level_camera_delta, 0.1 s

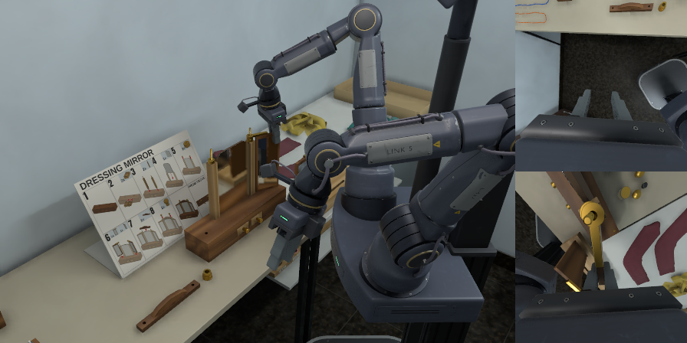R 59 722 1335, 16 98 7, -42 1 91, 10. L 45 607 654, -32 94 -13, 57 30 76, 38. Base. Camera 983, 0 54 84, 100 0 0

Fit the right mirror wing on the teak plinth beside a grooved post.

R500500500501500500514
